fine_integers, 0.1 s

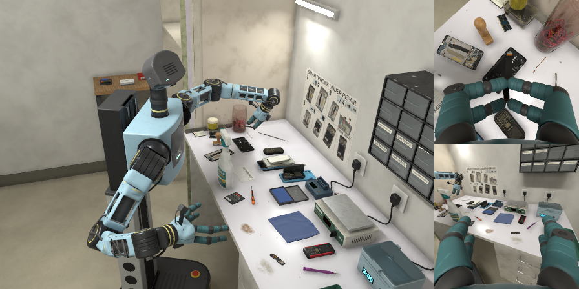R 298 -375 292, 66 73 -20, 74 -67 -2, 112, tips 19 -66 131, 19 66 131, -19 66 131, -19 -66 131. L 366 588 126, -44 18 -88, 38 92 0, 0, tips 19 8 108, 19 -7 108, -19 -9 109, -19 9 109. Base. Camera 451 -1271 1087, -13 86 -50, 99 15 0
29801,-37523,29208,-19262,-8342,-15575,11170,1857,-6585,13116,1857,6569,13122,-1857,6569,13122,-1857,-6570,13121,36605,58830,12585,-5159,-25998,-1327,0,1857,769,10827,1857,-653,10779,-1857,-881,10903,-1857,868,10865,0,0,0

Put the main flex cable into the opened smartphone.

29848,-37581,29174,-19266,-8341,-15576,11170,1857,-6583,13117,1857,6567,13123,-1857,6567,13122,-1857,-6567,13123,36653,58779,12601,-5158,-25989,-1321,29,1857,494,10625,1857,-310,10493,-1857,-332,10504,-1857,321,10467,1685,-4029,962
